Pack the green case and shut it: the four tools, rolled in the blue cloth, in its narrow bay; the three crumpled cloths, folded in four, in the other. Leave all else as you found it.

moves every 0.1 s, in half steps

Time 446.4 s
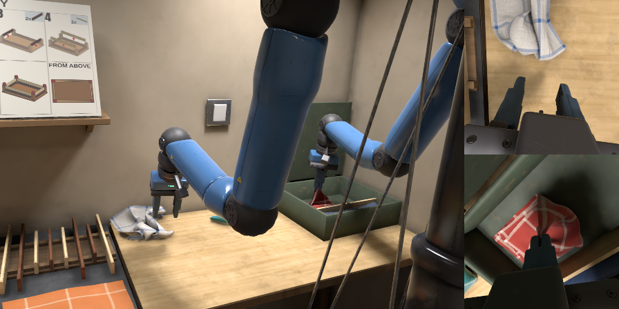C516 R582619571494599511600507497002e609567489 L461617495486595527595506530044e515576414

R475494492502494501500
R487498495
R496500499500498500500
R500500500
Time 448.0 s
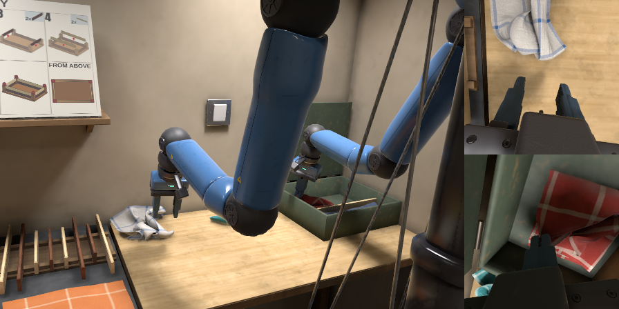C516 R566627571489598519583519449002e605568486 L461617495486595527595506530044e515576414

R476530501501530509500
R480532501500528506500
R487528501499522504500
R491522501499516504518
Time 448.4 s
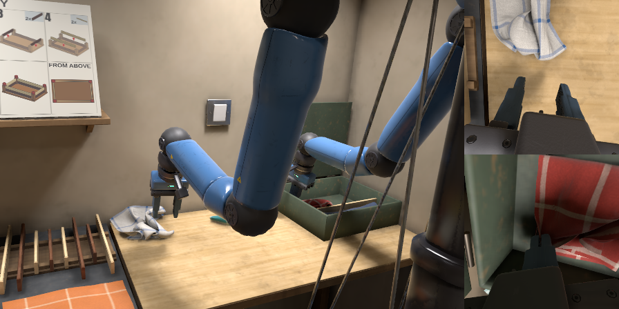C516 R562634571489597521571522433002e603567487 L461617495486595527595506530044e515576414

R496512500
hold
hold
hold
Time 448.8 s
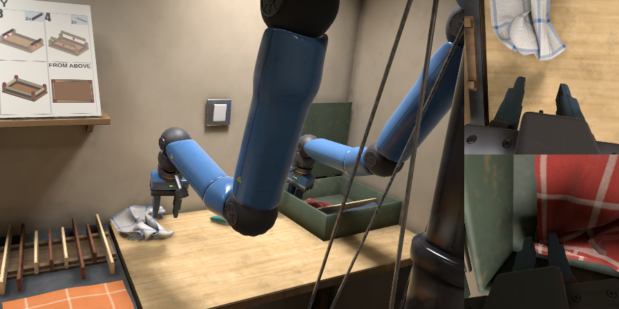C516 R562635571489597521570523432020e602566487 L461617495486595527595506530044e515576414

R501500498
R500498500
R497488501
R497478501500500500504
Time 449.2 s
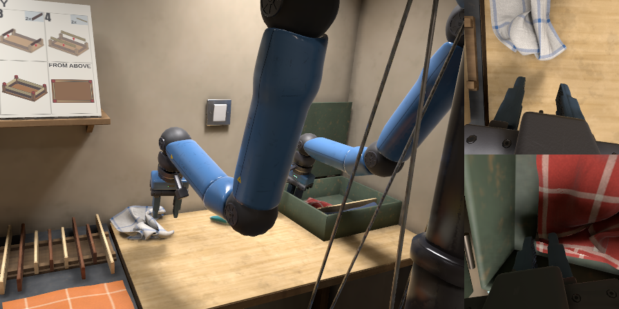C516 R561633571489597521570523432020e602566487 L461617495486595527595506530044e515576414

R501478496498504499500
R509480495496506500506
R514476491496508500500
R517472490496510500509
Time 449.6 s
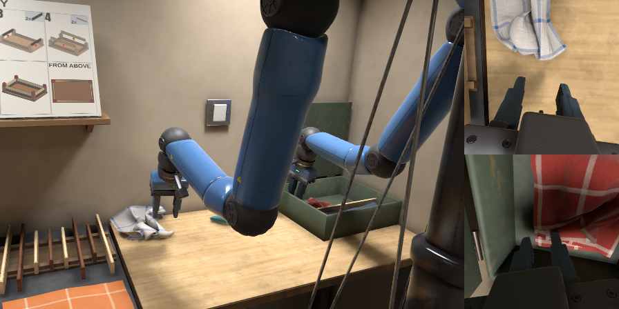C516 R564628569490598519566521428029e603567486 L461617495486595527595506530044e515576414

R520470488494510500500
R520470488492512499500
R515476489494510498500
R511482494496506499500
